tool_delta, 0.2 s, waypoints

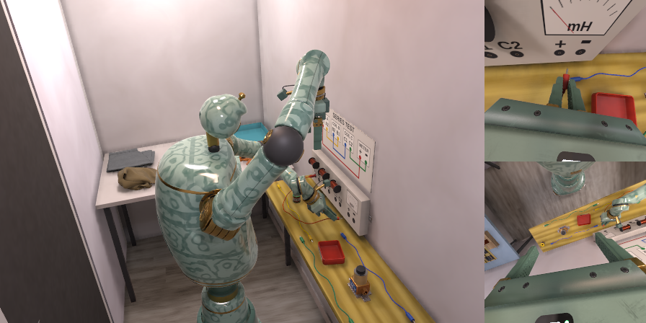R 168 485 1055, 0 100 0, -8 0 100, 110. L 303 989 1341, 67 74 -4, -7 0 -100, 11. Base. Camera 1072, -4 46 89, 100 8 0

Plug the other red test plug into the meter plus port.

R500500500 L506497505512500487489 B500500500
